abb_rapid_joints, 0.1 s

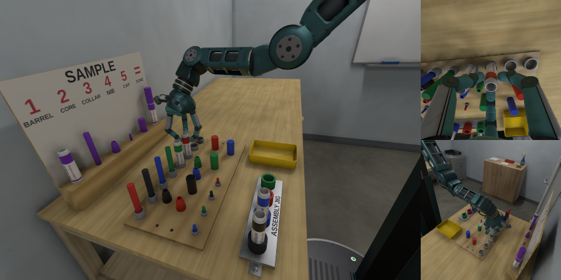R joints 6 35 55 36 -72 113, 603 8 84, 0 0 -100, -57 -82 0, 30, tips 0 -23 152, 20 12 152, -20 12 152. Torso joints 805. Base. Camera 289 520 406, 35 -79 -50, -93 -36 -6
MoveAbsJ [5.9,34.8,55.2,36.3,-72.0,112.8], vmax, fine, tool0;
g_MoveTo 30.2;
Set_thumb [0.0,-23.2,152.2];
Set_index [20.3,11.7,152.0];
Set_middle [-20.4,11.8,151.9];
Set_torso [805.0];
Set_base [0.0,0.0,0.0];

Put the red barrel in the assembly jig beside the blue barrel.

MoveAbsJ [5.9,34.7,55.4,36.3,-72.0,112.9], vmax, fine, tool0;
g_MoveTo 25.7;
Set_thumb [0.0,-19.2,152.2];
Set_index [17.3,9.7,152.0];
Set_middle [-17.4,9.8,151.9];
Set_base [0.1,0.0,0.0];
